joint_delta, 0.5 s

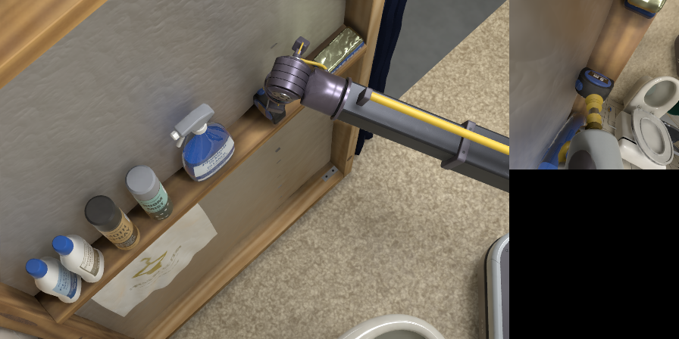R joints -74 105 206 206 -7 -92 81, 328 864 1182, 18 18 -97, -13 -97 -20, 40. Torso joints 645. Camera -277 787 2784, 27 7 -96, 4 -100 -6

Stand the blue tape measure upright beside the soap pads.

R498490498498494529501460
